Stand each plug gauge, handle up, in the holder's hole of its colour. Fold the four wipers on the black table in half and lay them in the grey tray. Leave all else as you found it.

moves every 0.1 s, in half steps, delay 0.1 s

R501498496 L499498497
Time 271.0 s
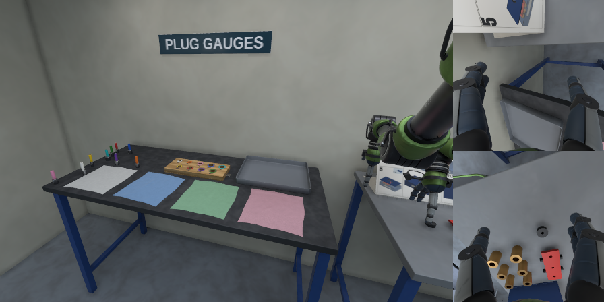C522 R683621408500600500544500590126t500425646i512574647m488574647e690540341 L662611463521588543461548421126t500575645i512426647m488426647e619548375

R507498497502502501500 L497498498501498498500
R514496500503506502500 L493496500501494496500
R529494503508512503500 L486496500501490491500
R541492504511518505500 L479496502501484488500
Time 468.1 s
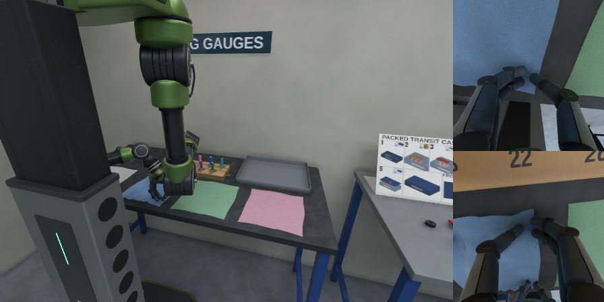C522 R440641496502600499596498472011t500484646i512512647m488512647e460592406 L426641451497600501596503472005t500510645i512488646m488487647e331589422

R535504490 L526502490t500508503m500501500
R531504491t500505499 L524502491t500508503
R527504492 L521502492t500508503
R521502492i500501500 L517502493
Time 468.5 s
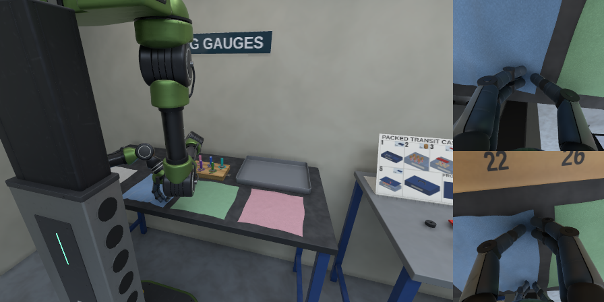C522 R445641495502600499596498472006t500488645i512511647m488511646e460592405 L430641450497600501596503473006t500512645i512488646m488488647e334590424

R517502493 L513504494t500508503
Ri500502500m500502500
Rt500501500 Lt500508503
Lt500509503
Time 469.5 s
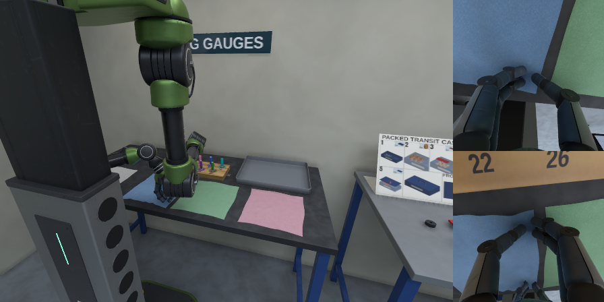C522 R448641494503600499596497472007t500488645i512512647m488512647e460593404 L432641449497600501596503473010t500515646i512488646m488488647e336590425

Ri500500499m500500499 Lt500497499
R499496498 L499496496t500493498
Lt500493498
hold
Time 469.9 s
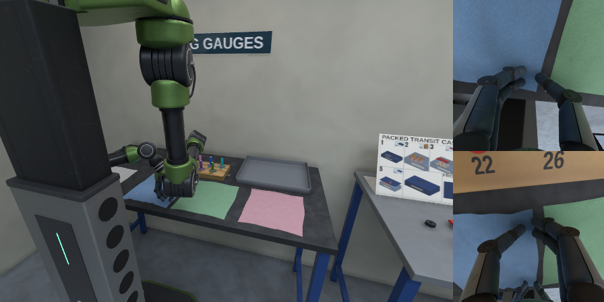C522 R449639494503600499596497472008t500487646i512512646m488512646e461593404 L432639449497600501596503472013t500518647i512488646m488488647e336591425

Lt500498499
hold
R498494499t500491500i500508501m500508501 L498496499t500507499i500491500m500491500
R496486499t500483500i500517501m500517501 L496486499t500516500i500483500m500483500
R484480503i500516500m500516500 L484482503i500484500
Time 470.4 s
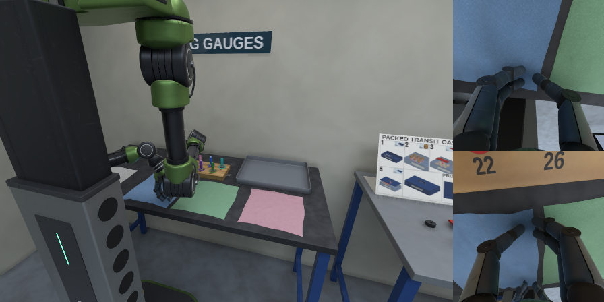C522 R448639494503600499596497472015t500484646i512515647m488515647e460592404 L432639449497600501596503472015t500517645i512485646m488485647e336590425

R467484508500502500500 L469484507500502500500t500511500m500489500
R451490512 L453490511
R444496514 L446494514499502498500
R441498513501502502500 L443498512
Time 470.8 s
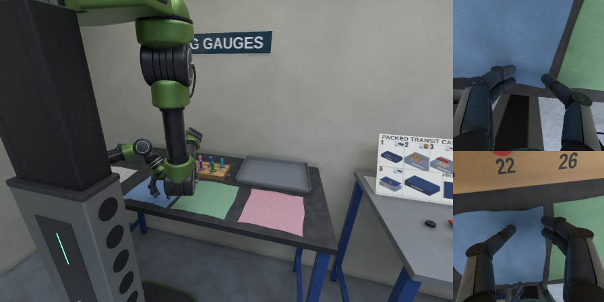C522 R443636496503600499596497471041t500470646i512529646m488529646e460592406 L426636451497600501596503472041t500530645i512472646m488472647e333590423

R441498513 L443500512500502500500
R441498513 L443500512
R442500515502502501500 L443500512500502500500
R446502514 L448502513500502500500
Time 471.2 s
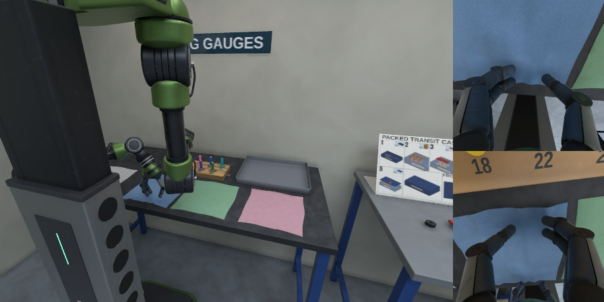C522 R432636499503600499596497471042t500470646i512529646m488529646e459592409 L416636453498600501596502471042t500530645i512471646m488471647e327587416

R451504512 L453504511
R463508509500502500500 L465510508
R474514505 L476518505
R486520502 L488522501
